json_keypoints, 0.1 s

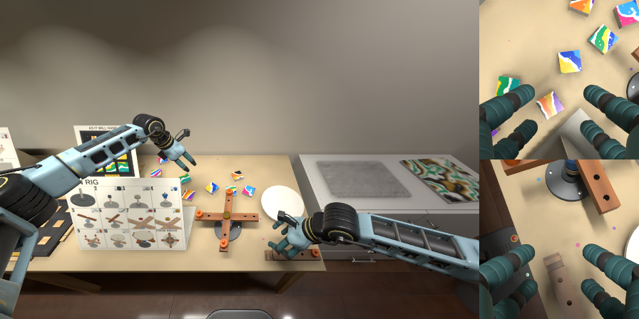R 341 -125 158, 19 44 -88, 93 -37 1, 42, tips 19 -29 131, 19 29 131, -19 29 131, -19 -29 131. L 611 221 233, 24 -24 -94, -71 -70 0, 42, tips 19 29 131, 19 -29 131, -19 -28 131, -19 28 131. Base. Head 0 43. Camera 137 0 697, 73 0 -68, 0 -100 0
{"right": {"points": [318.5, -178.6, 263.2, 312.2, -113.9, 157.7, 369.4, -136.7, 158.2], "thumb": [18.6, -29.0, 131.3], "index": [18.6, 28.7, 131.1], "middle": [-18.6, 28.9, 131.0], "ring": [-18.6, -28.8, 131.1]}, "left": {"points": [582.3, 249.6, 346.1, 589.1, 198.9, 233.2, 633.2, 242.8, 233.3], "thumb": [18.6, 29.1, 130.9], "index": [18.6, -29.4, 131.2], "middle": [-18.6, -28.5, 130.6], "ring": [-18.6, 28.4, 130.5]}, "base": [0.0, 0.0, 0.000], "head": [0.001, 0.750]}

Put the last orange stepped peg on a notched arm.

{"right": {"points": [316.9, -245.9, 243.1, 312.3, -181.2, 137.6, 368.4, -205.3, 138.1], "thumb": [18.6, -29.4, 131.3], "index": [18.6, 28.4, 131.1], "middle": [-18.6, 28.6, 130.9], "ring": [-18.6, -29.1, 131.3]}, "left": {"points": [582.3, 249.5, 346.1, 589.1, 198.9, 233.2, 633.2, 242.7, 233.3], "thumb": [18.9, 29.4, 131.1], "index": [18.6, -29.3, 131.2], "middle": [-18.6, -28.8, 130.6], "ring": [-18.6, 28.7, 130.6]}, "base": [0.0, -0.1, 0.000]}
